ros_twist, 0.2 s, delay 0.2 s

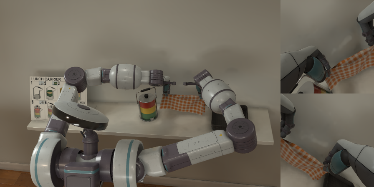R 752 -507 157, 13 -1 -99, 99 -8 13, 0, tips 21 44 154, 30 61 154, 6 58 154. L 764 -292 160, 13 -2 -99, -99 7 -13, 0, tips 22 -51 150, 30 -70 153, 6 -70 153. Base. Camera -809 -496 1270, 80 19 -57, 15 -98 -12

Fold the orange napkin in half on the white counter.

right_twist: {linear: {x: -0.022, y: 0.004, z: -0.134}, angular: {x: -0.02, y: -0.23, z: 0.00}}
right_gripper: {position: 0.000}
right_thumb: {thumb_x: 0.000, thumb_y: 0.000, thumb_z: 0.000}
right_index: {index_x: 0.000, index_y: 0.000, index_z: 0.000}
right_middle: {middle_x: 0.000, middle_y: 0.000, middle_z: 0.000}
left_twist: {linear: {x: -0.016, y: 0.002, z: -0.131}, angular: {x: -0.05, y: -0.25, z: 0.00}}
left_gripper: {position: 0.000}
left_thumb: {thumb_x: 0.000, thumb_y: 0.000, thumb_z: 0.000}
left_index: {index_x: 0.000, index_y: 0.000, index_z: 0.000}
left_middle: {middle_x: 0.000, middle_y: 0.000, middle_z: 0.000}
cmd_vel: {linear: {x: 0.000, y: 0.000}, angular: {z: 0.00}}
